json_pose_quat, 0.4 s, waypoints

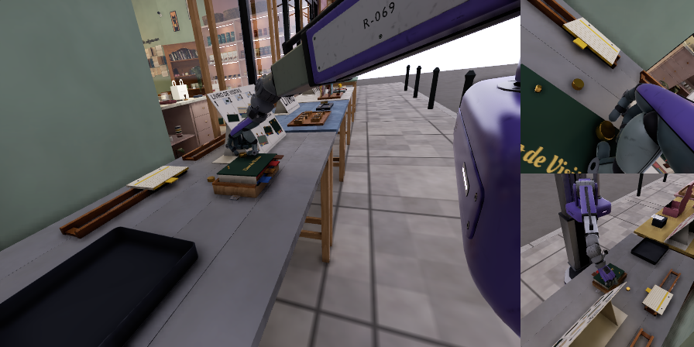R 670 -251 862, -2 1 -100, 98 17 -2, 15, tips 17 24 104, 17 72 106, 7 36 86, -8 31 75, -18 32 66. Base. Camera 176 306 1107, 57 -73 -39, -81 -57 -12
{"arm": {"position": [0.670, -0.251, 0.862], "rotation": [0.012, -0.643, -0.766, 0.001], "gripper": 0.015, "thumb": [0.017, 0.024, 0.104], "index": [0.017, 0.072, 0.106], "middle": [0.007, 0.036, 0.086], "ring": [-0.008, 0.031, 0.075], "little": [-0.018, 0.032, 0.066]}, "base": [0.000, 0.000, 0.000]}

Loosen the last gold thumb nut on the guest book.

{"arm": {"position": [0.668, -0.250, 0.863], "rotation": [0.003, -0.887, -0.461, 0.002], "index": [0.017, 0.071, 0.106], "middle": [0.007, 0.036, 0.087], "ring": [-0.008, 0.032, 0.078], "little": [-0.018, 0.032, 0.070]}}
